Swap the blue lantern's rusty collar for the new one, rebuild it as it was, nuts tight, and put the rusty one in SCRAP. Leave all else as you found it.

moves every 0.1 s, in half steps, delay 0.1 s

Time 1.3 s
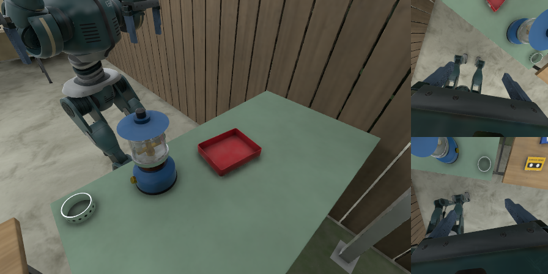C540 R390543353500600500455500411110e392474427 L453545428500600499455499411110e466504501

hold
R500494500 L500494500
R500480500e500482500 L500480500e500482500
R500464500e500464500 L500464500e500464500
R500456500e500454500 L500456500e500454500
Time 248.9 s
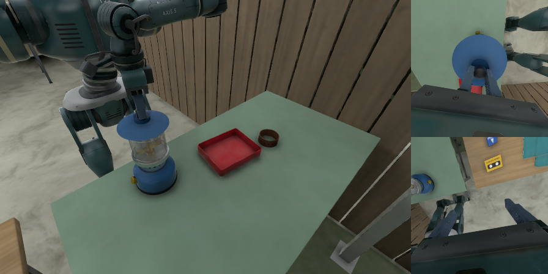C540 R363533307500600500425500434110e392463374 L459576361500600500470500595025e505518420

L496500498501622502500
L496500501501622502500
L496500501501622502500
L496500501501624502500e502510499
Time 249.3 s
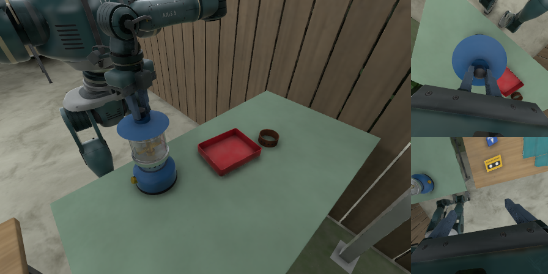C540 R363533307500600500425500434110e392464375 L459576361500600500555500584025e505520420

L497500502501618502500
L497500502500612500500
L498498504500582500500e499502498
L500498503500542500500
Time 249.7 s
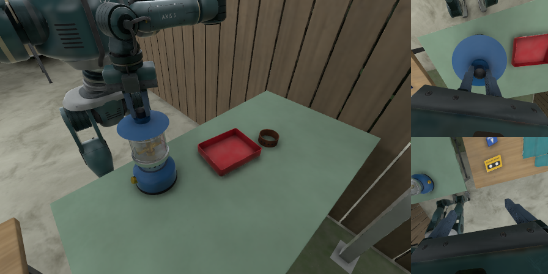C540 R363533307500600500425500434110e392463374 L459576361500600500599500517025e505522419

hold
hold
hold
L500500500500500500500
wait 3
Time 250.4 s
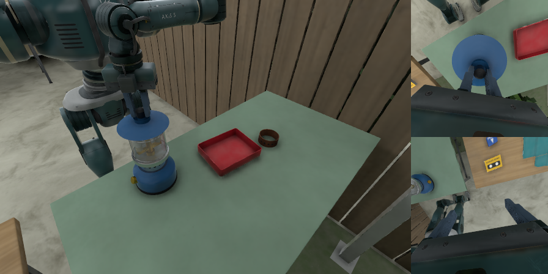C540 R363532307500600500425500434110e392463374 L459576361500600500600500506025e505522419

L501500502500500500517
hold
hold
hold
hold
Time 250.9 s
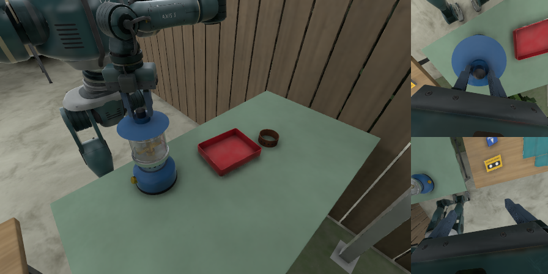C540 R363532307500600500425500434110e392463374 L459576361500600500600500506042e505522420

hold
L500500500500482500500
L498498501501444502500
L498498501501410502500
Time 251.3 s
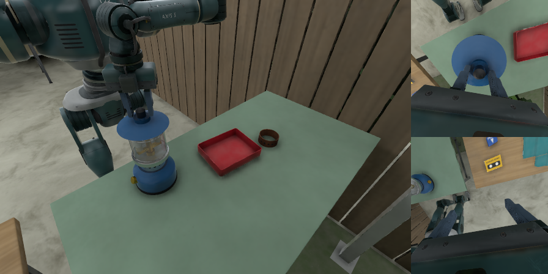C540 R363533307500600500425500434110e392463374 L459576361500600500599500516042e505522420

L498500501500390500500e498486501
L501500502500382500500
L500498500500380500500
L500500500502378499500e497488500
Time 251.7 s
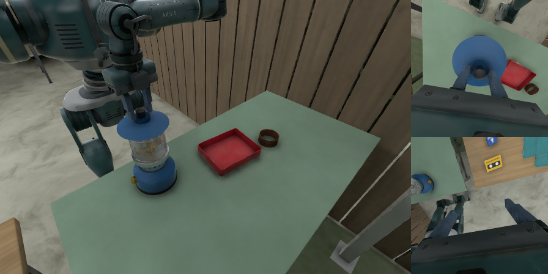C540 R363533307500600500425500434110e392463374 L458576361500600500566500575042e505520420

L500500500502378499500
L498500501500380500500
L498500501500380500500e500488503
L500500500500380500500
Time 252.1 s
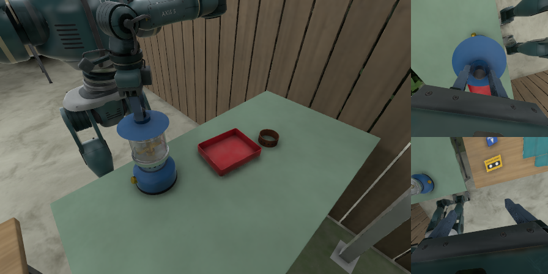C540 R363533307500600500425500434110e392463375 L458576361499600500474500596042e505518420

L500500497500378500500e498486501
L500502500500378500500
L500500500500380500500e497482502
L498500501500380500500
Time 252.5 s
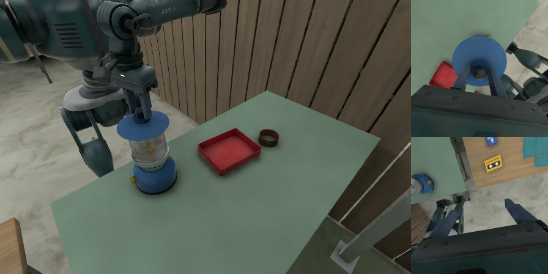C540 R363532307500600500425500434110e392463374 L458576361499600500414500550042e505516420

L500500500500378500500e496482501
L499500498500380500500
L500500500500380500500e493478500
L500500500500378500500
